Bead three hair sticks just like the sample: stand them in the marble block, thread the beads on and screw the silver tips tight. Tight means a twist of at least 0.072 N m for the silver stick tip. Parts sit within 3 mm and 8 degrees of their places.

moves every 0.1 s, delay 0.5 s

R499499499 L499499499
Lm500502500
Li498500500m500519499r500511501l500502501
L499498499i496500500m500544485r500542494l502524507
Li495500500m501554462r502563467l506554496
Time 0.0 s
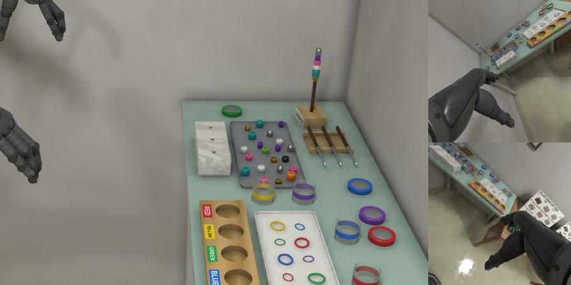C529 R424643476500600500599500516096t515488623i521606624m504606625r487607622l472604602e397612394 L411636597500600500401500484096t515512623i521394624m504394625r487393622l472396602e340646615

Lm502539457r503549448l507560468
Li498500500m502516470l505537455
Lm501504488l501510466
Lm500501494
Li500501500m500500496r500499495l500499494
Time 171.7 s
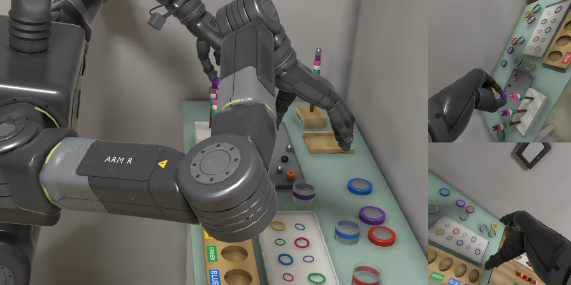C529 R541636498500600500600500508096t515488623i521606624m504606625r487607622l472604602e509612420 L508653592508597523407499536001t515465625i516442626m507456570r490459562l478461557e435622651

L499509499
L499508499t500497499i500502499
L499505499t500499500i500501500
L499502499t500501500i500499500
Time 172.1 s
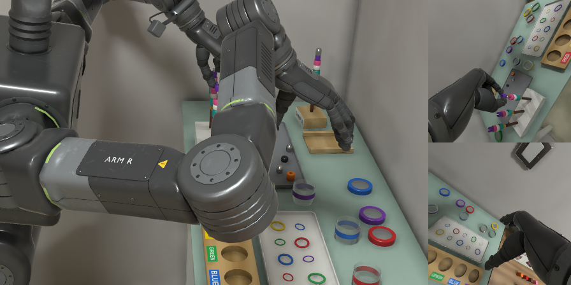C529 R541636498500600500600500508096t515488623i521606624m504606625r487607622l472604602e509612420 L508657592508597523406499535001t515465625i516442626m507456570r490459562l478461557e434623651

Lt500502500i500499500
Lt500502500i500498500
Lt500503500i499497500
Lt500505500i499495500m500500501r500500501l500500501
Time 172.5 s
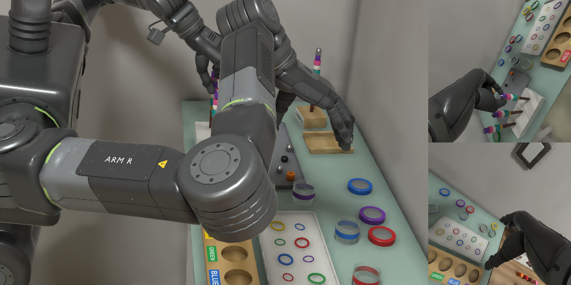C529 R541636498500600500600500508096t515488623i521606624m504606625r487607622l472604602e509612420 L508660592508597523406500535002t515466625i516441626m507456570r490459562l478461557e433624651

Lt500503500m500500502r500500502l500500502
Li500498500
Lt500499499m499500502r500500502l501500502
L500497499m499500502
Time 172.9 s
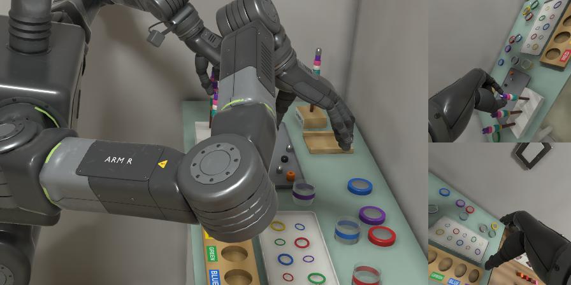C529 R541636498500600500600500508096t515488623i521606624m504606625r487607622l472604602e509612420 L508661592508597523406500535005t515468625i516439626m507456570r490459562l478461557e433625651

L500492499
L505486503500501500500m500500501r500500501
L514482508500503500500
L526482514500507501500t500501500i500499500
L536485519499512502500
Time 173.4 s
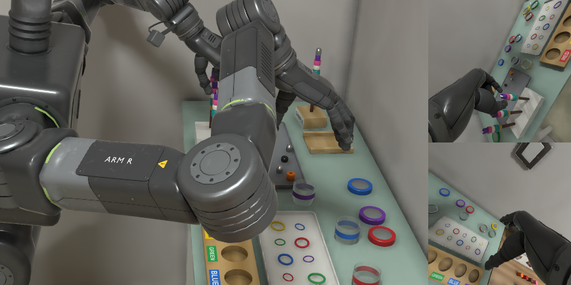C529 R541636498500600500600500508096t515488623i521606624m504606625r487607622l472604602e509612420 L508661592508597523406500535010t515471625i515436626m507456572r490459565l478461559e433625651

L540491522498516503500
L539496522498519502500
L534501519498519502500
L530505517498520502500
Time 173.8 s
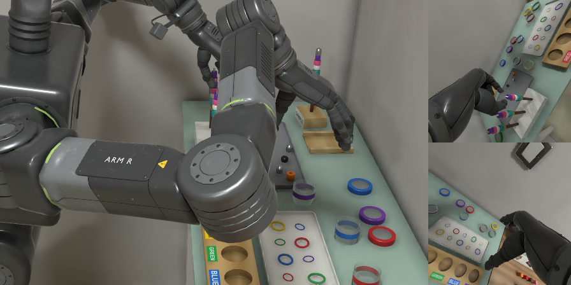C529 R541636498500600500600500508096t515488623i521606624m504606625r487607622l472604602e509612420 L512655594509597522407500537009t515470624i515436626m506457574r490459566l479461560e435623651

L528509516498520502500e519495495
L526512515498520502500e521495494
L523515513498520503500e523496494
L521518512498520503500e526499492
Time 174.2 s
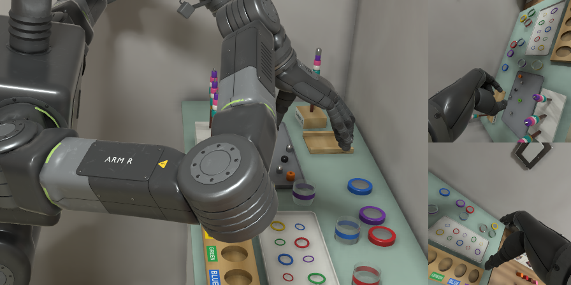C529 R541636498500600500600500508096t515488623i521606624m504606625r487607622l472604602e509612420 L527653603509598518418497557010t515471624i516435626m506456574r490459566l479461560e441621650

L520521511498520502500
L518523510498519502500
L516527509498519502500
L515530508498520503500
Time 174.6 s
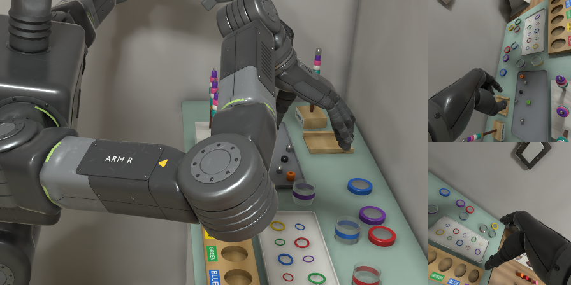C529 R541636498500600500600500508096t515488623i521606624m504606625r487607622l472604602e509612420 L538657609509599512436497577010t515471624i516435626m506456574r490459566l479461560e449620648

L513536507498520503500
L511542505498519503500
L507545504499516502500e530516483
L504542502499512501500
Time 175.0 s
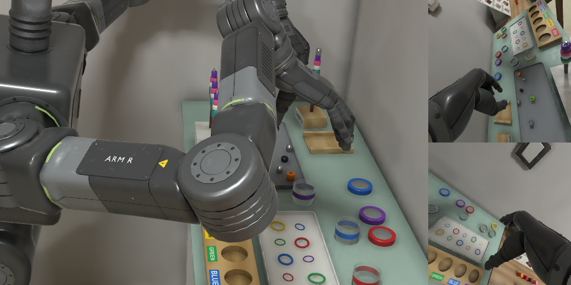C529 R541636498500600500600500508096t515488623i521606624m504606625r487607622l472604602e509612420 L546666614508600506459497591010t515471624i516435626m506456574r490459566l479461560e460621645

L502533501500507500500
L500523500
L499512500
hold
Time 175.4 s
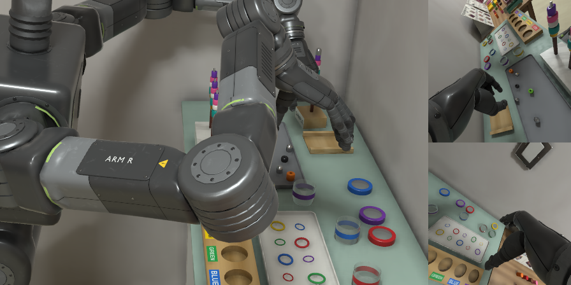C529 R541636498500600500600500508096t515488623i521606624m504606625r487607622l472604602e509612420 L551682617504600501484500599010t515471624i516435626m506456574r490459566l479461560e473628639

L499499499
hold
hold
hold
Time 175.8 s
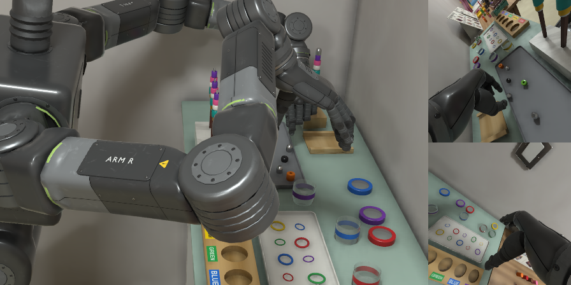C529 R541636498500600500600500508096t515488623i521606624m504606625r487607622l472604602e509612420 L552694617504600500493500600010t515471624i516435626m506456574r490459566l479461560e477632636

L499503496
L499508492
L499514491
L500517492
L499517495
L499513497500500500500t500497500i500504500
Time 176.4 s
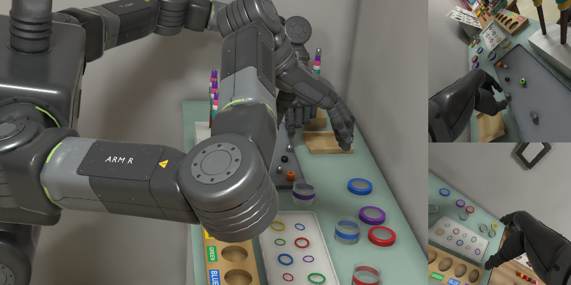C529 R541636498500600500600500508096t515488623i521606624m504606625r487607622l472604602e509612420 L552695617504600500492500600010t515471624i516435626m506456574r490459566l479461560e477632636

L499507499t500495500i500506500
Li500506500
L499500499t500496500i501507500
L499499499t500500499i500503499
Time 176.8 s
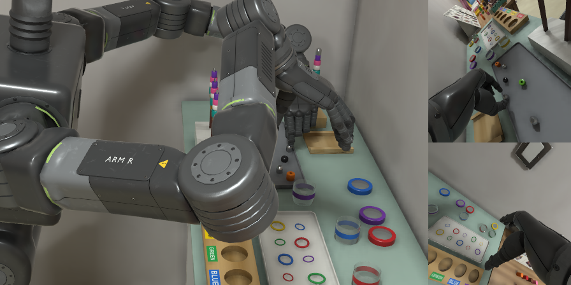C529 R541636498500600500600500508096t515488623i521606624m504606625r487607622l472604602e509612420 L552701614504600500492500600010t515471624i516435626m506456574r490459566l479461560e478635635

Lt500498499i500504498m500500499r500500499l500500499
Lt500497499m500500498r500500498l500500498
Lt500495499m500500497r500500497
Lt500496500l500499498
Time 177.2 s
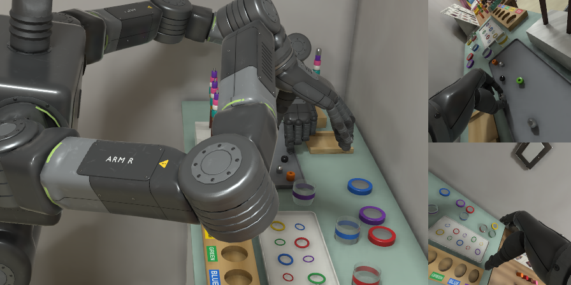C529 R541636498500600500600500508096t515488623i521606624m504606625r487607622l472604602e509612420 L552704614504600500492500600004t515467624i516440626m506456574r490459566l479461560e478636635

hold
hold
hold
L499494499
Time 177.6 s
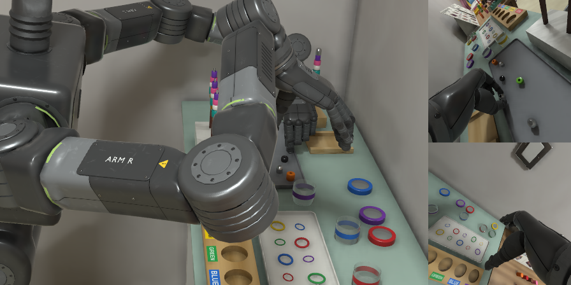C529 R541636498500600500600500508096t515488623i521606624m504606625r487607622l472604602e509612420 L552704614504600500492500600004t515468624i516442625m506456573r490459564l479461558e478636635

L498488499
L495478497e495487505
L490471495500499500500
L481462490500497500500
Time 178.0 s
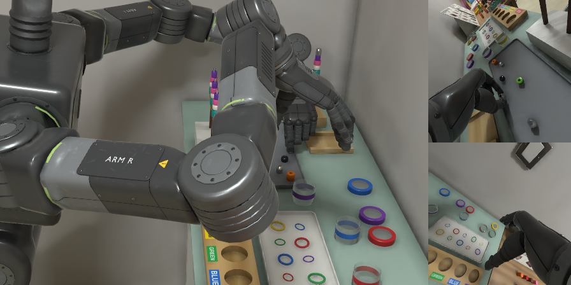C529 R541636498500600500600500508096t515488623i521606624m504606625r487607622l472604602e509612420 L552704614504600500492500600003t515467625i516442625m506456571r490459563l478460557e478636635

L473457487500496500500
L468454484500494500500
L466455483500493500500
L465455482499492501500e465485515
